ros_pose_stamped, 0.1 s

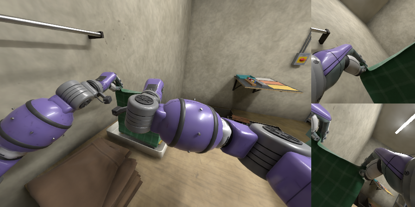R 620 67 282, 78 -6 -62, 62 -5 78, 0, tips 18 46 121, 22 56 126, 4 48 123, -12 47 121. L 679 250 292, 78 -6 -62, -62 5 -78, 0, tips 17 -48 121, 22 -55 127, 4 -50 125, -12 -47 121. Base. Head 7 26. Camera 203 11 444, 89 11 -43, 12 -99 0
right_pose: {position: {x: 0.6196, y: 0.0670, z: 0.2815}, orientation: {x: 0.661, y: 0.612, z: 0.295, w: 0.317}}
right_gripper: {position: 0.0000}
right_thumb: {thumb_x: 0.0184, thumb_y: 0.0459, thumb_z: 0.1213}
right_index: {index_x: 0.0218, index_y: 0.0558, index_z: 0.1263}
right_middle: {middle_x: 0.0044, middle_y: 0.0478, middle_z: 0.1226}
right_ring: {ring_x: -0.0122, ring_y: 0.0471, ring_z: 0.1212}
left_pose: {position: {x: 0.6787, y: 0.2503, z: 0.2916}, orientation: {x: -0.611, y: 0.662, z: -0.318, w: 0.295}}
left_gripper: {position: 0.0000}
left_thumb: {thumb_x: 0.0166, thumb_y: -0.0479, thumb_z: 0.1213}
left_index: {index_x: 0.0222, index_y: -0.0554, index_z: 0.1266}
left_middle: {middle_x: 0.0044, middle_y: -0.0502, middle_z: 0.1248}
left_ring: {ring_x: -0.0125, ring_y: -0.0470, ring_z: 0.1212}
base: {forward: 0.0000, left: 0.0000, turn_left: 0.000}
head: {pan: 0.121, tilt: 0.449}

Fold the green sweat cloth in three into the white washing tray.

right_pose: {position: {x: 0.6311, y: 0.0632, z: 0.2694}, orientation: {x: 0.665, y: 0.611, z: 0.291, w: 0.316}}
right_thumb: {thumb_x: 0.0190, thumb_y: 0.0669, thumb_z: 0.1102}
right_index: {index_x: 0.0194, index_y: 0.0354, index_z: 0.1169}
right_middle: {middle_x: 0.0045, middle_y: 0.0451, middle_z: 0.1211}
right_ring: {ring_x: -0.0122, ring_y: 0.0470, ring_z: 0.1212}
left_pose: {position: {x: 0.6902, y: 0.2455, z: 0.2814}, orientation: {x: -0.611, y: 0.667, z: -0.315, w: 0.287}}
left_thumb: {thumb_x: 0.0189, thumb_y: -0.0684, thumb_z: 0.1103}
left_index: {index_x: 0.0194, index_y: -0.0338, index_z: 0.1171}
left_middle: {middle_x: 0.0049, middle_y: -0.0426, middle_z: 0.1204}
left_ring: {ring_x: -0.0125, ring_y: -0.0476, ring_z: 0.1212}
base: {forward: -0.0003, left: -0.0001, turn_left: 0.000}
